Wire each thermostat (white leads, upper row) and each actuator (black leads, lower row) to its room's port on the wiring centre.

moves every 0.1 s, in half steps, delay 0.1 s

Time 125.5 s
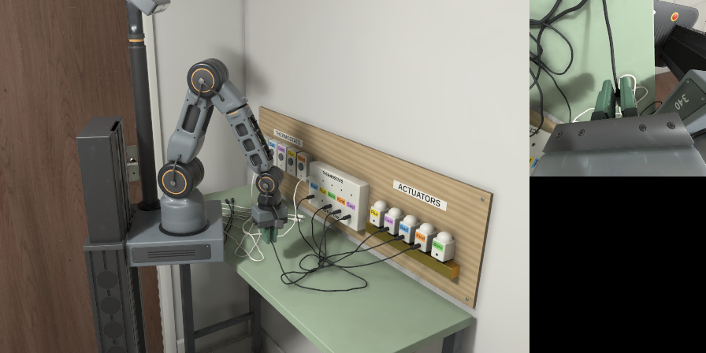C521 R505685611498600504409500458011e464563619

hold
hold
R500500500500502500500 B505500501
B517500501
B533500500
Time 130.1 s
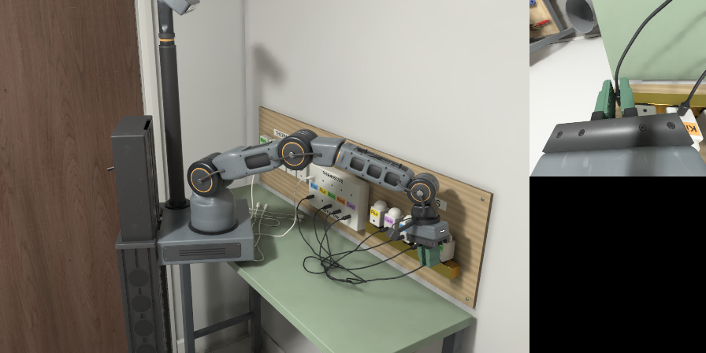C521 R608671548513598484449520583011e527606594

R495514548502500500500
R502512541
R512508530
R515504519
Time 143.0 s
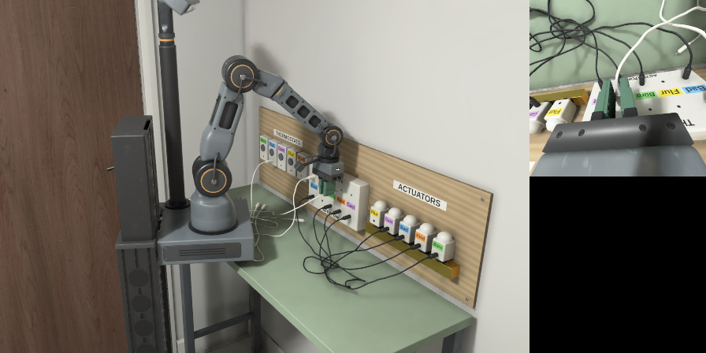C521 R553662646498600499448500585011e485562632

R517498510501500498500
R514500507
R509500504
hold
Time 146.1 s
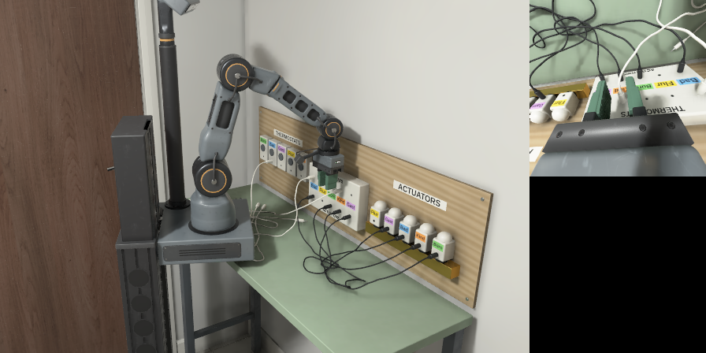C521 R550655644499600500448500586026e482561631

R412488534500536500500
R426500578500548500500
R442500607500554500500
R444500617502556500500
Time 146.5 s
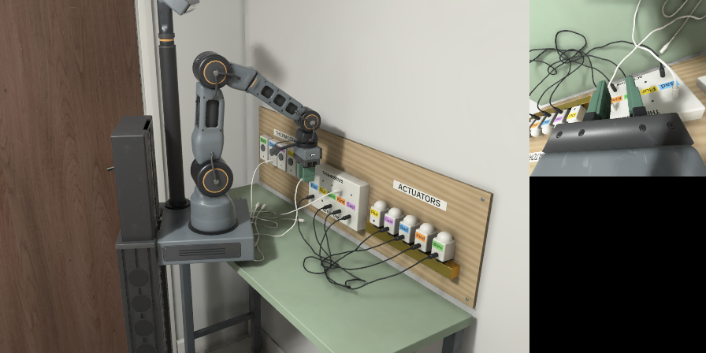C521 R533651656501600499478501597026e465559628

R439506614501554498500
R444526606501550498500
R456552597502544500500
R481584581502534500500
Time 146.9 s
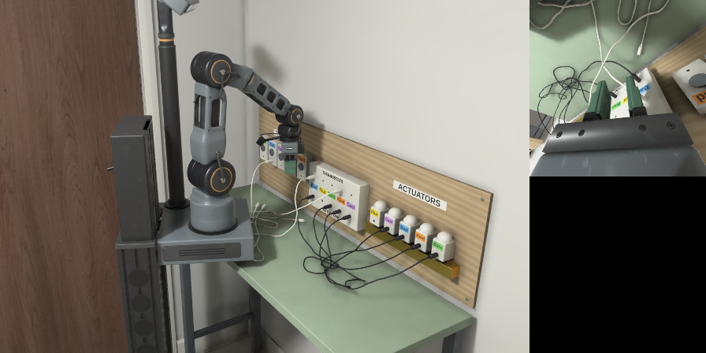C521 R523655676502600499509501600026e466559630

R503608561502524500500
R517620545500514500500
R526618537500510500500
R524604529502506500500
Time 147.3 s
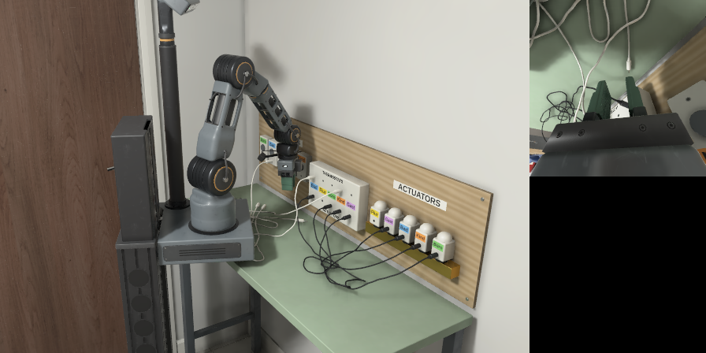C521 R524677687502600497525502597026e480563645

R520586522502506500500
R516560515
R511540510
R505520505
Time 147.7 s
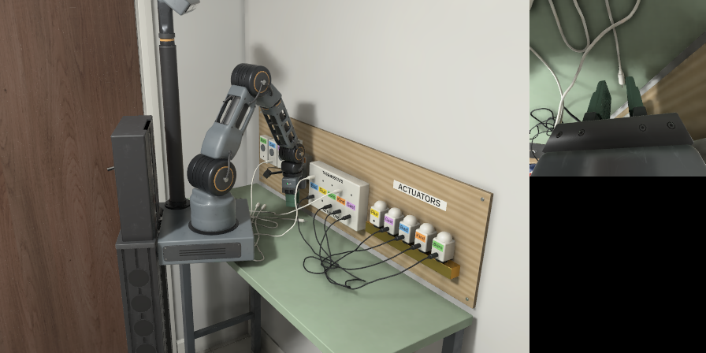C521 R528692691502600498528501596026e493571658

R500506502
hold
hold
hold
R502520500500504500500
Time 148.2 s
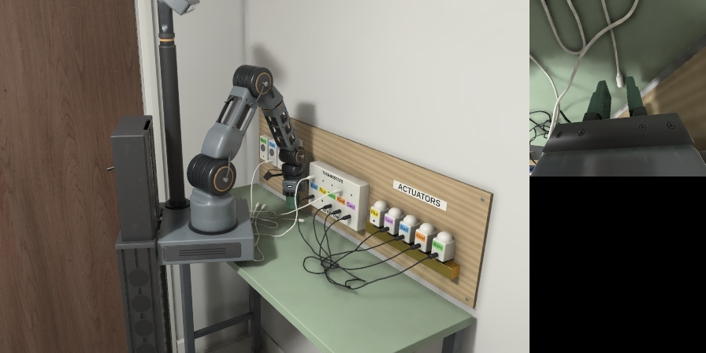C521 R528694692503600498528501596026e494573659

R504538501500508500500
R506552501500508500500
R504554501500506500500
R502546500500504500500
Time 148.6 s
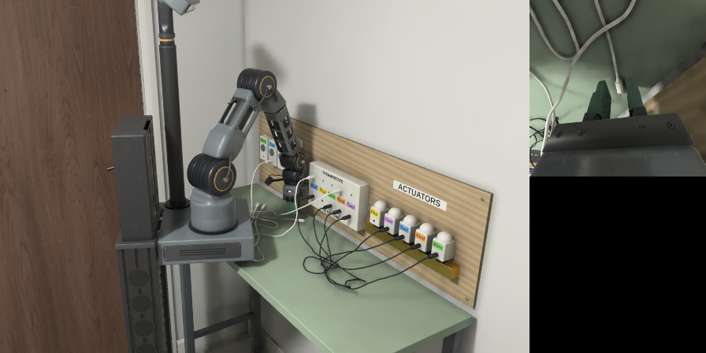C521 R528700692502600498532501595026e498577663

R502532500
hold
R500504500
hold
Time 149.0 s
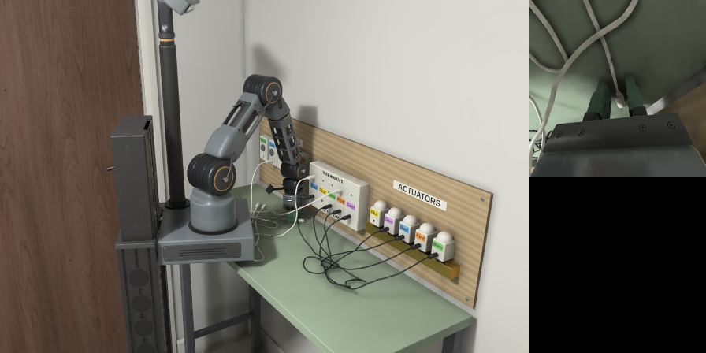C521 R529708692502600498534501594026e502581666

hold
hold
hold
hold
R500500498500500500473
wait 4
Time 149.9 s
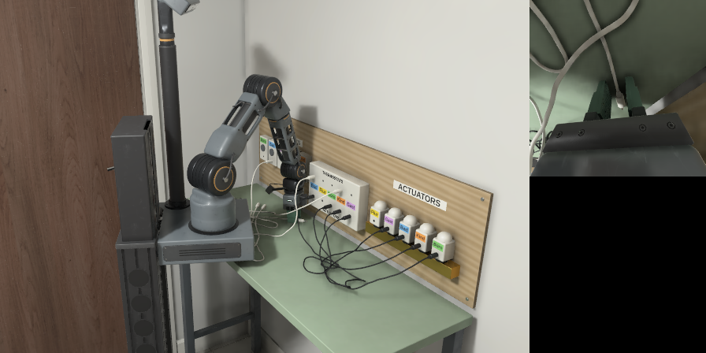C521 R529708692502600498534501594020e502581666

hold
hold
hold
R496488501
R492466502
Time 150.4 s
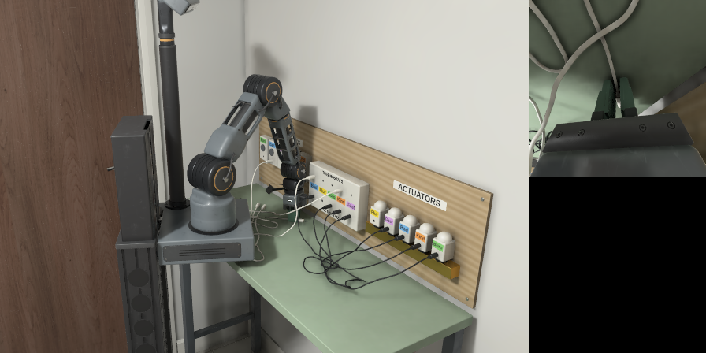C521 R529707692502600498534501594011e502581666

R482438502500498500500
R469414501500494500500
R456402505500478500500
R438402507500458500500
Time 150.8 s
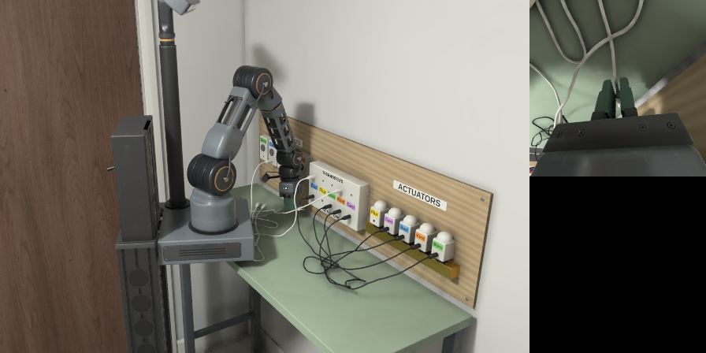C521 R524693692503600498531501595011e494573661

R432410507500440502500
R437418505499432502500
R457426502499428502500
R482430500498426500500
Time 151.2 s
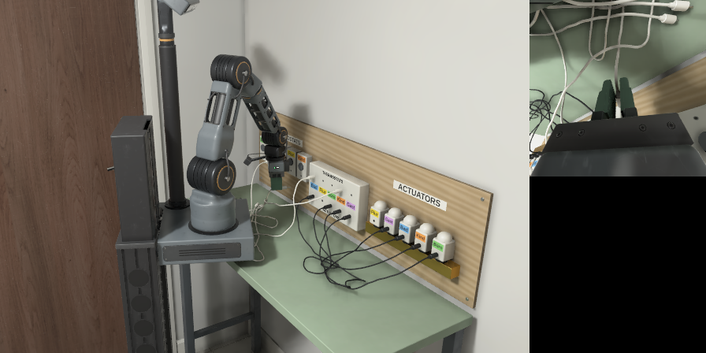C521 R511675694503600500488501599011e478563648

R510454506500436500500
R536490520500454502500
R545516526499474502500
R538524522
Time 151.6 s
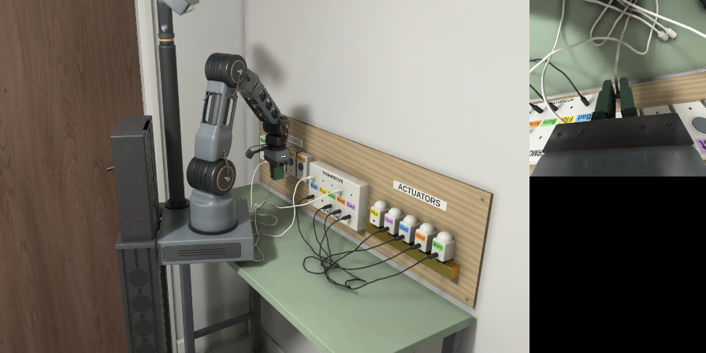C521 R515668696502600501450500587011e475561644

R521518511
R509508504501500498500
hold
hold
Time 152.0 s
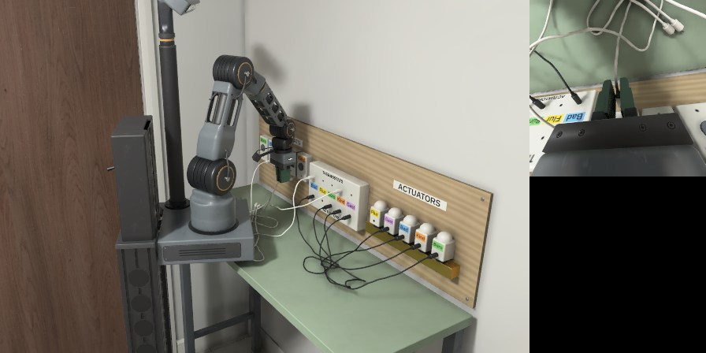C521 R519671698502600501448500585011e480564649

hold
hold
hold
hold
hold
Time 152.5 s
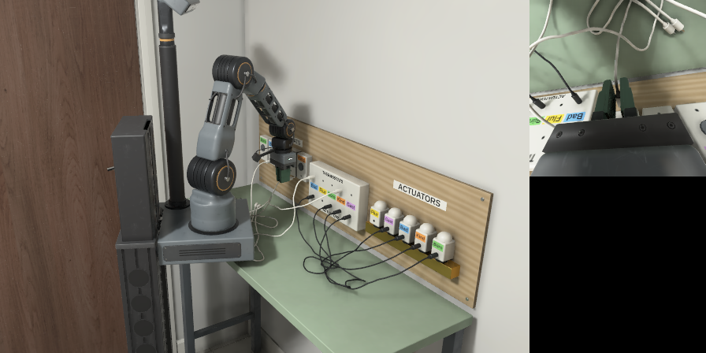C521 R519671698502600501448500585011e480564649

R515500511
R530500520
R534500521
R526500514
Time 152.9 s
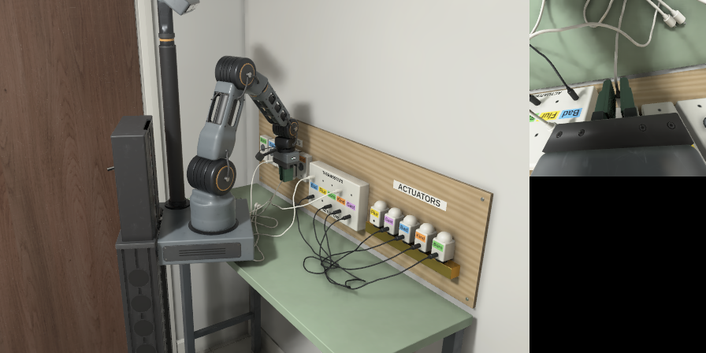C521 R523671701502600501448500585011e481565650

R516500508503500497500
R510500506504500493500
R507500504506500490500
R508500506506500490500
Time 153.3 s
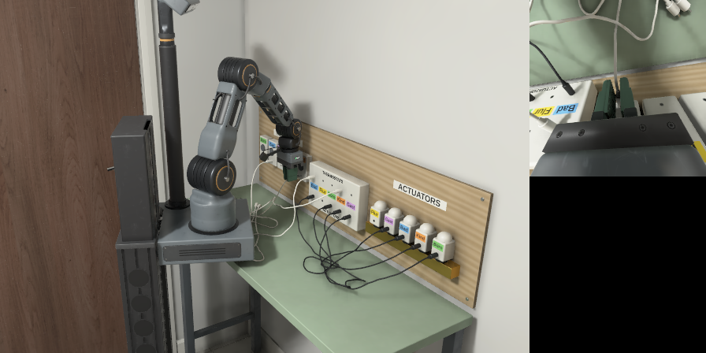C521 R526672703505600502448500585011e483566652

R510500508507500488500
R510498508507500488500
R510498508507500488500
R513498509507498488500
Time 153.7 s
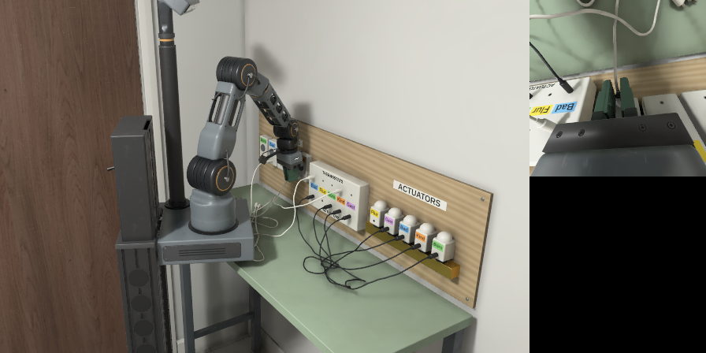C521 R527672703512599506448501586012e482565651

R520496514
R525496517505500495500
R525498517
hold
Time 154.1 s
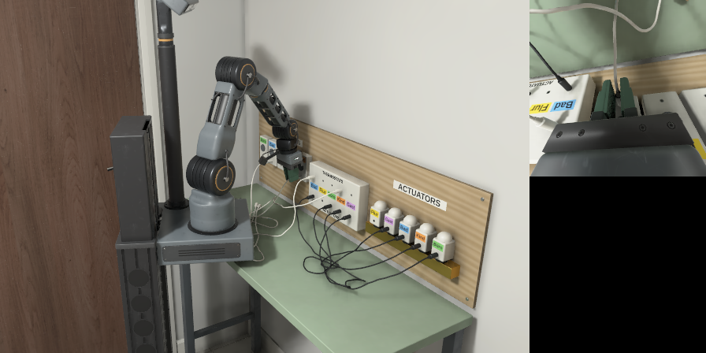C521 R528672704514599508448501585012e482565652

hold
hold
R505498503
R496498499
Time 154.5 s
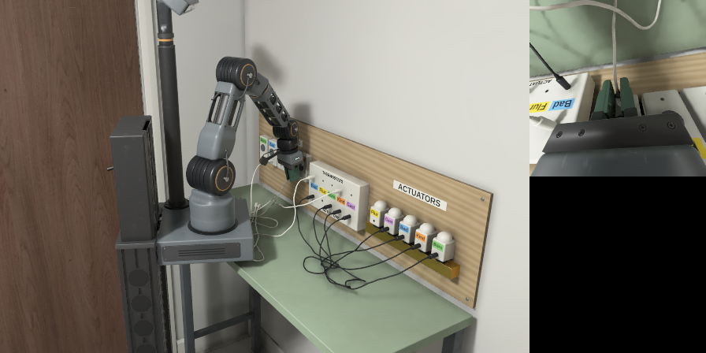C521 R528672704515599508448501585011e482565651

R495498497
R495498497
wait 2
R495498497500500500515
hold
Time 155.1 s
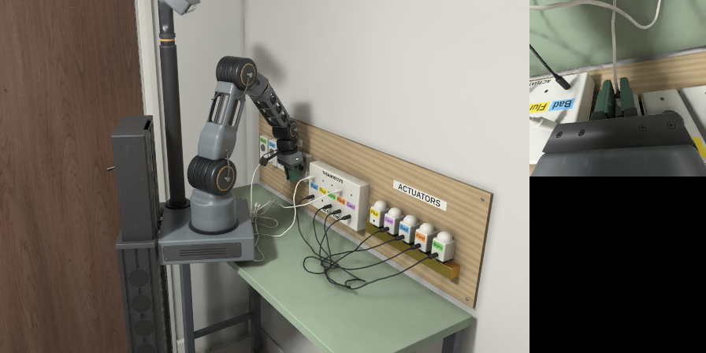C521 R528672704516598509448500585011e482565651

hold
R495498497
hold
hold
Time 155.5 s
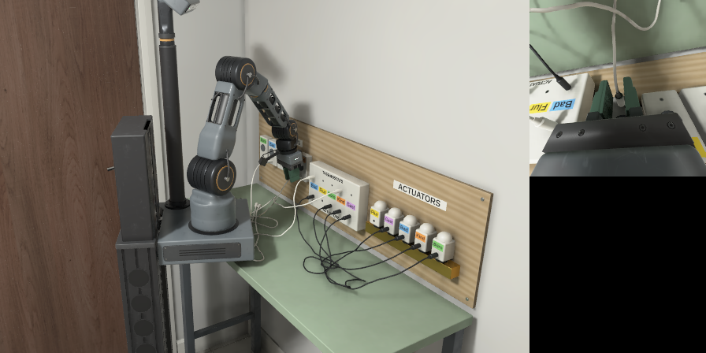C521 R527672704516598509448501585025e482565651

hold
hold
hold
hold
R488482493
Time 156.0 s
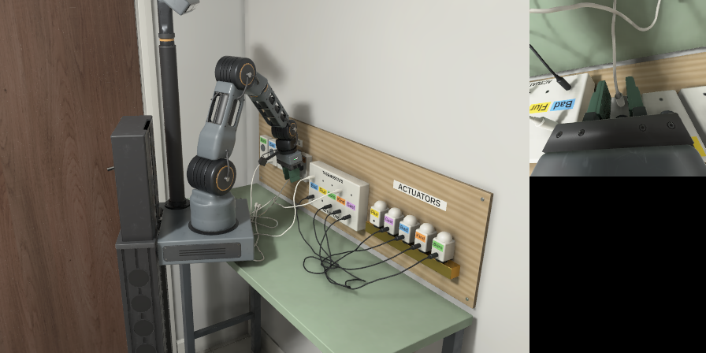C521 R527672704516598509448500585026e481565651

R473464484
R448454472500498500500
R425460465499494502500
R403490472497484505500
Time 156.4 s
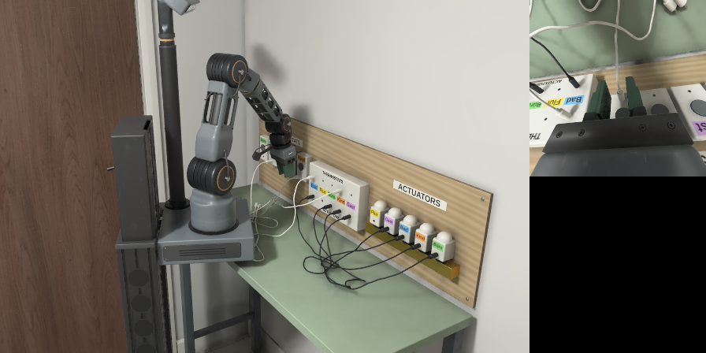C521 R518664699516598509446500584026e472561641

R388526486495470505500
R390560506494458508500
R407580523492452508500
R445592544490446509500
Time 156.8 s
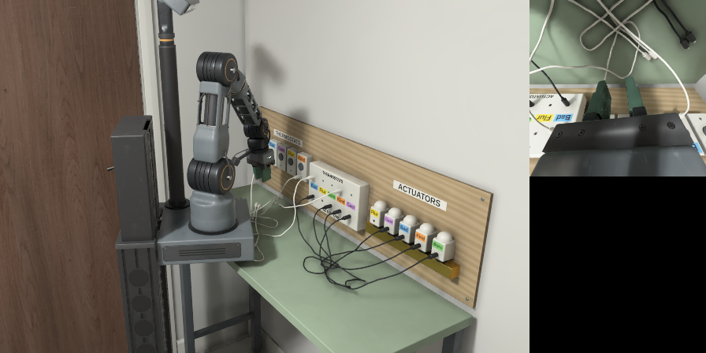C521 R498671698510599509429501571026e469560639

R483594564490444509500
R513584569492452508500
R527566559493464506500
R525542541497474503500
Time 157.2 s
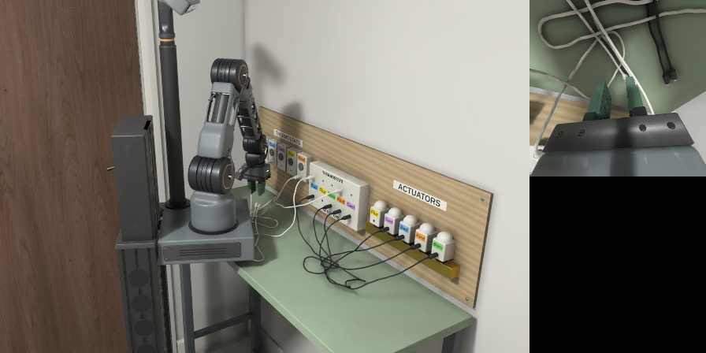C521 R496689710502600504409500542026e476568661

R519526526498484500500
R509514512500492500500
hold
R500500502
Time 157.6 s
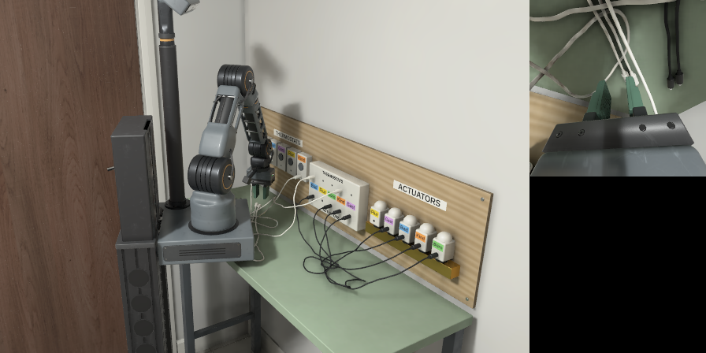C521 R499694715501600502405500532026e480574670

hold
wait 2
R499516494500488500495
R499532488500474500500
R498548484500468500500
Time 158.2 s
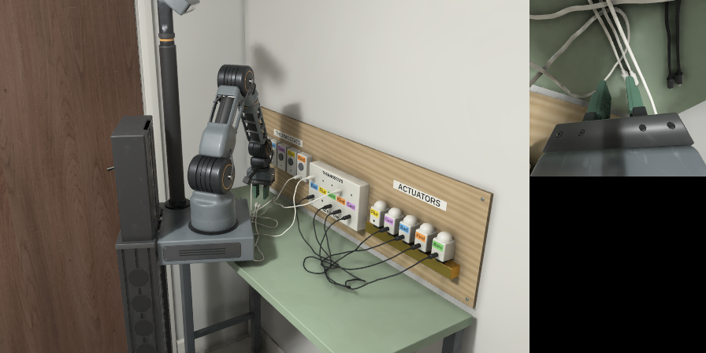C521 R499695715501600503404500529026e481574670

R496552484500468500500
R491548490500478500500
R488536501
R488520511
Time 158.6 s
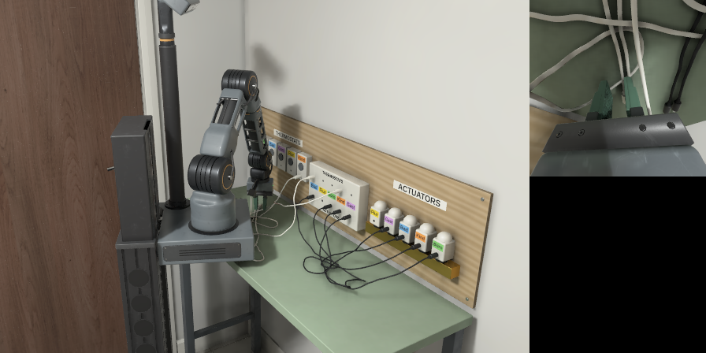C521 R498705712500600503400500509021e483579675

R492506518
R499504523
R508504525
R509504518
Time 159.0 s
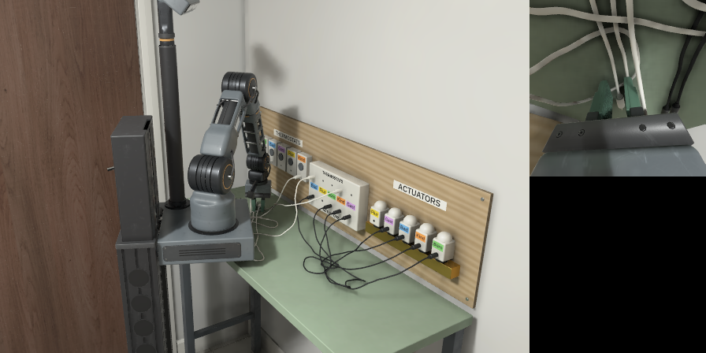C521 R496707715500600503400500508021e483581678

hold
hold
hold
hold
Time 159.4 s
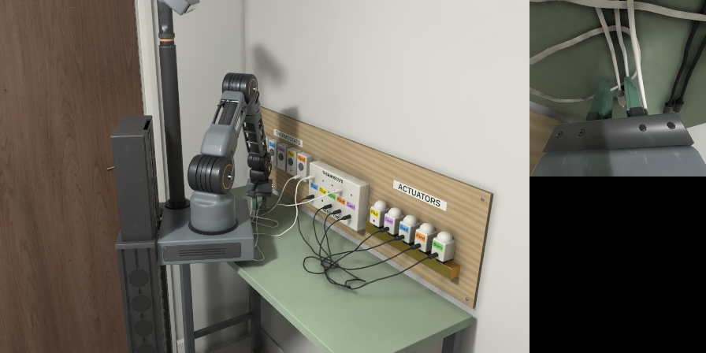C521 R497707717500600503400499508022e483582679

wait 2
R500504502494500499500
R500504502488500501500
R500504502485502499500
R502504501489502499500
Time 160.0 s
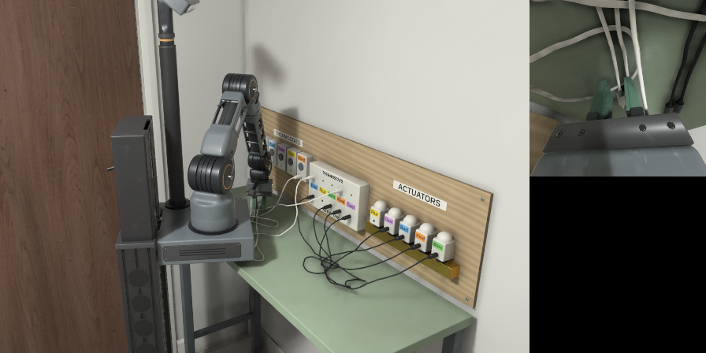C521 R497707717499600498400499508021e483582680

R502504501494500499500
hold
hold
hold
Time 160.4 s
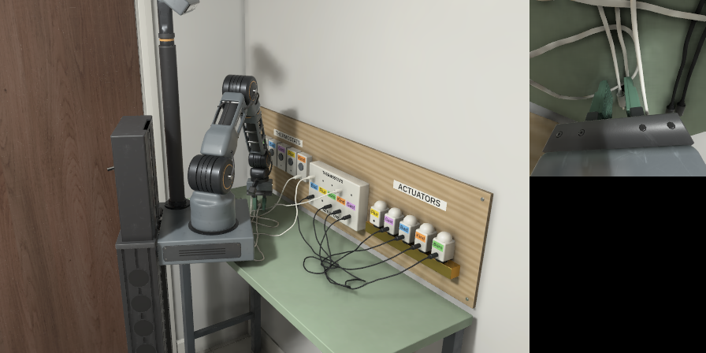C521 R497707717499600493400499507022e483584681

hold
R502502501500502500478
hold
hold
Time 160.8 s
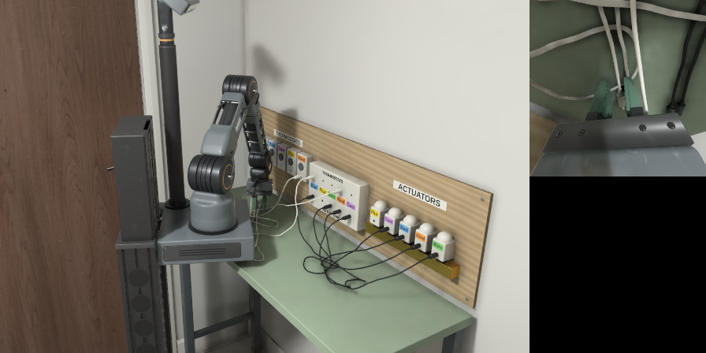C521 R497707717498600493400499508022e483584681

R500504500501500498500
hold
hold
hold
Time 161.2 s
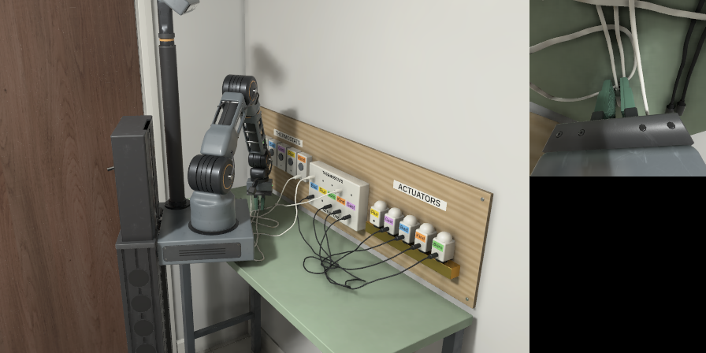C521 R497707717499600493400500508012e483583681

hold
R502480500
R502454501
R501424504
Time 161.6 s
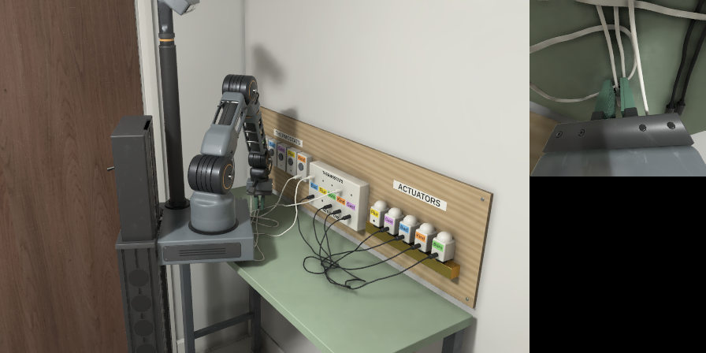C521 R497704717499600493400500508011e482581678

R499402504
R501382504
R503376497498502500500
R515382476498508500500
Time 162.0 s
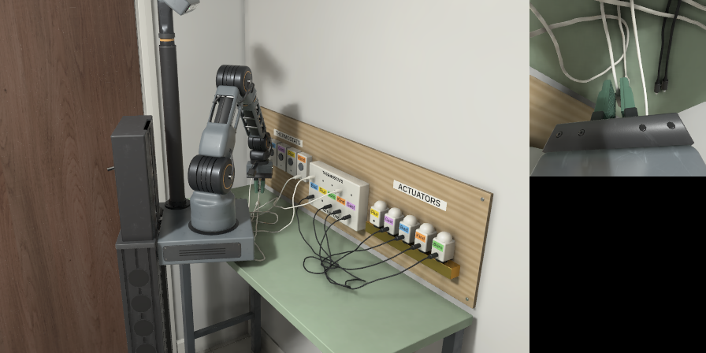C521 R498683718500600494400500508011e477570665

R529396452500516500500
R546420421500524500500
R558444399500530500500
R562460392500532500500
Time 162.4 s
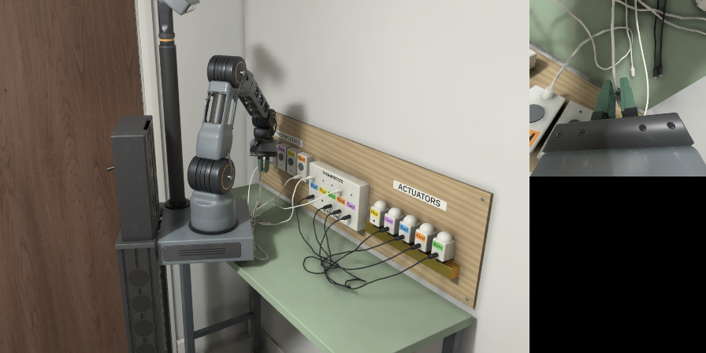C521 R503665709499600494402500518011e474563651

R564462390500534500500
R563466388500534500500
R565472385500534498500
R565478385498534499500
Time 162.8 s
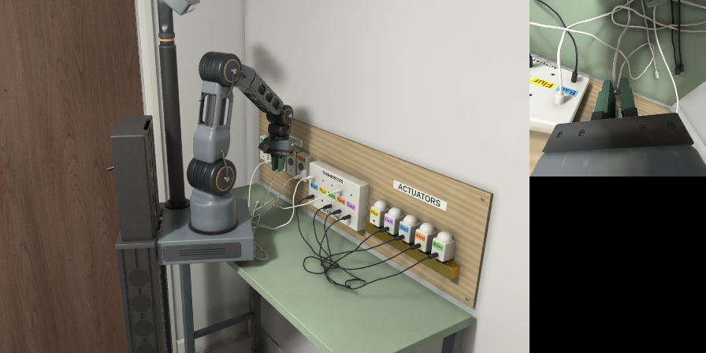C521 R515657686497600496409499540011e470560636

R562482384498536499500
R562490382500534498500
R561496380500534500500
R561500378498534500500
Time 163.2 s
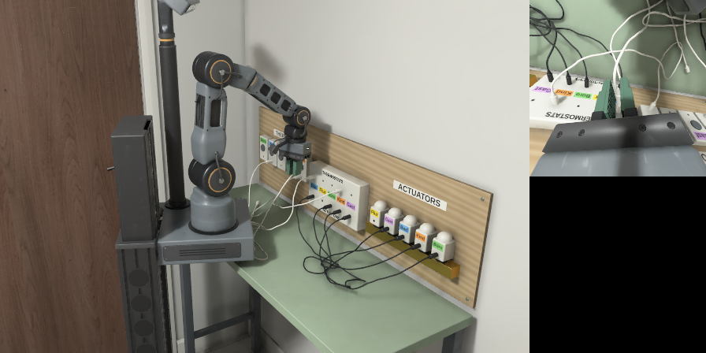C521 R528653663497600497421499561011e466559629

R561504380498534499500
R563512386500534498500
R567518397500532498500
R569532436498524499500
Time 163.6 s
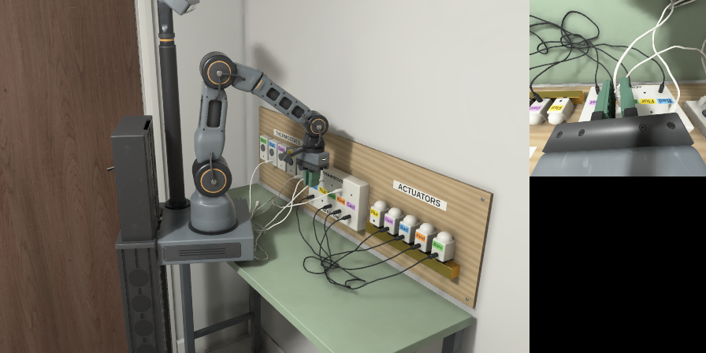C521 R540653639496600499438499579011e471559628

R566544476498514499500
R550540502
R533528508
R514514507
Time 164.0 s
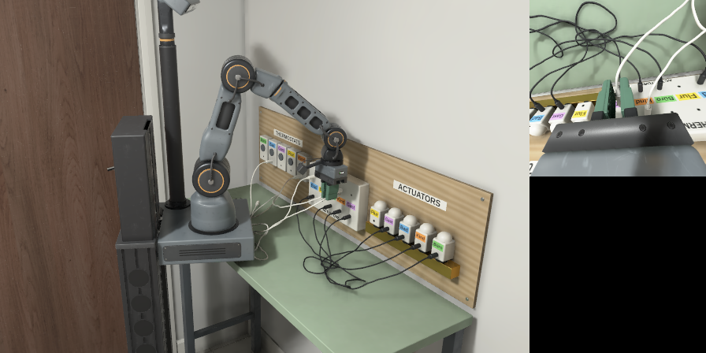C521 R553660631496600498448499585011e485562628

hold
hold
hold
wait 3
R515500509
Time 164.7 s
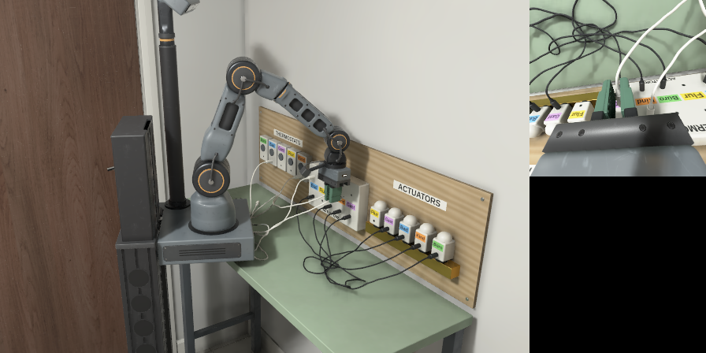C521 R555662632497600498448500585011e488563629

R529500518
R533500519
R524500515
R517498510
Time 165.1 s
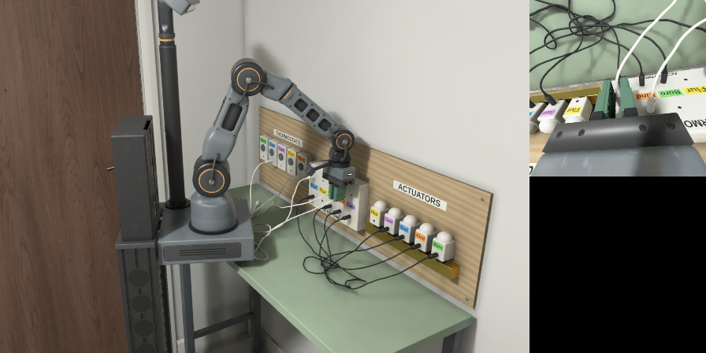C521 R559662635496600498448500585011e491564630

R515498509
hold
R505500503
hold
